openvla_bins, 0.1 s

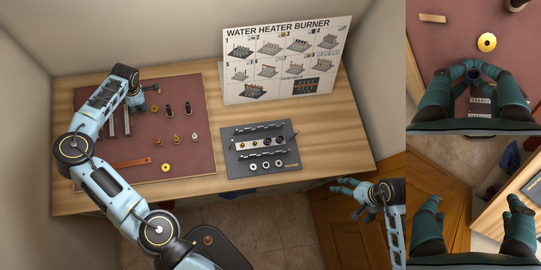R 461 200 925, 0 30 95, -68 -69 22, 112, tips 19 -66 131, 19 66 131, -19 66 131, -19 -66 131. L -236 -112 1128, -1 30 95, 21 93 -29, 0, tips 19 7 131, 19 -6 131, -19 -7 131, -19 6 131. Base. Camera 1077, 0 -30 -95

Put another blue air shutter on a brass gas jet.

128 128 128 128 128 128 255 128 128 128 128 128 128 128 128 128 128 128 128 133 124 108 128 128 128 0 128 128 128 128 128 128 128 128 128 128 128 128 128 128 128
